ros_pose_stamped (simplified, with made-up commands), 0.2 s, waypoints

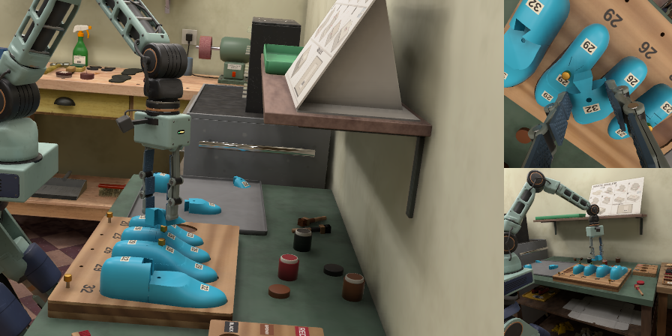R 440 -322 156, 2 -6 -100, -81 58 -5, 49. Base. Camera 593 -1533 573, 2 97 -26, 100 0 8
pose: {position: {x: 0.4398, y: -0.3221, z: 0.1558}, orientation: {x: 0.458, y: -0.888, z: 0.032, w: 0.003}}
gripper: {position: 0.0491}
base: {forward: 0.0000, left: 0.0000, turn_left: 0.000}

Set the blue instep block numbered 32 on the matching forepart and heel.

pose: {position: {x: 0.4512, y: -0.3995, z: 0.1574}, orientation: {x: 0.198, y: -0.979, z: 0.044, w: -0.012}}
gripper: {position: 0.0404}
base: {forward: -0.0005, left: 0.0001, turn_left: 0.000}
